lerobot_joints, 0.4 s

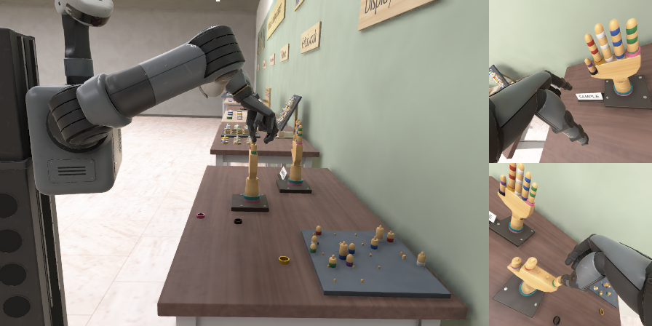R joints 112 37 -87 106 77 -85 107, 548 85 977, 0 2 -100, 97 -23 -1, 21, tips 18 28 124, 25 66 125, 6 66 124, -13 40 67. L joints 87 86 -83 80 -97 61 -141, 654 392 943, 0 -1 -100, -93 -38 0, 67, tips 17 11 123, 29 -101 125, 6 -44 75, -13 -40 67. Torso joints 510. Base. Camera 224 -974 1156, 24 94 -23, 97 -24 3
{"right_j1.pos": 112.1, "right_j2.pos": 36.8, "right_j3.pos": -87.5, "right_j4.pos": 105.6, "right_j5.pos": 77.5, "right_j6.pos": -84.7, "right_j7.pos": 106.7, "right_grip.pos": 22, "right_thumb_x.pos": 17.6, "right_thumb_y.pos": 27.9, "right_thumb_z.pos": 124.0, "right_index_x.pos": 25.2, "right_index_y.pos": 65.8, "right_index_z.pos": 125.1, "right_middle_x.pos": 5.6, "right_middle_y.pos": 65.8, "right_middle_z.pos": 124.5, "right_ring_x.pos": -13.1, "right_ring_y.pos": 40.5, "right_ring_z.pos": 66.7, "left_j1.pos": 87.1, "left_j2.pos": 85.9, "left_j3.pos": -82.6, "left_j4.pos": 79.6, "left_j5.pos": -97.1, "left_j6.pos": 60.9, "left_j7.pos": -140.6, "left_grip.pos": 70, "left_thumb_x.pos": 16.9, "left_thumb_y.pos": 10.6, "left_thumb_z.pos": 122.6, "left_index_x.pos": 28.6, "left_index_y.pos": -101.5, "left_index_z.pos": 124.9, "left_middle_x.pos": 5.6, "left_middle_y.pos": -43.9, "left_middle_z.pos": 75.0, "left_ring_x.pos": -13.1, "left_ring_y.pos": -40.4, "left_ring_z.pos": 66.9, "t1.pos": 510.0, "forward.pos": 0.0, "left.pos": 0.0, "turn_left.pos": 0.0}

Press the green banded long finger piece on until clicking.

{"right_j1.pos": 111.7, "right_j2.pos": 40.9, "right_j3.pos": -86.2, "right_j4.pos": 106.6, "right_j5.pos": 77.3, "right_j6.pos": -83.5, "right_j7.pos": 100.8, "right_grip.pos": 27, "right_thumb_x.pos": 17.2, "right_thumb_y.pos": 24.4, "right_thumb_z.pos": 124.0, "right_index_x.pos": 24.9, "right_index_y.pos": 65.9, "right_index_z.pos": 125.1, "right_middle_x.pos": 5.6, "right_middle_y.pos": 65.4, "right_middle_z.pos": 124.4, "right_ring_x.pos": -13.3, "right_ring_y.pos": 40.4, "right_ring_z.pos": 66.3, "left_j1.pos": 86.1, "left_j2.pos": 94.2, "left_j3.pos": -82.5, "left_j4.pos": 98.1, "left_j5.pos": -102.3, "left_j6.pos": 62.4, "left_j7.pos": -125.4, "left_grip.pos": 44, "left_thumb_x.pos": 17.0, "left_thumb_y.pos": -6.9, "left_thumb_z.pos": 117.4, "left_index_x.pos": 26.7, "left_index_y.pos": -83.0, "left_index_z.pos": 115.5, "left_middle_x.pos": 5.6, "left_middle_y.pos": -43.3, "left_middle_z.pos": 75.6, "left_ring_x.pos": -13.0, "left_ring_y.pos": -40.3, "left_ring_z.pos": 67.4, "t1.pos": 509.9, "forward.pos": 0.0, "left.pos": 0.0, "turn_left.pos": 0.0}
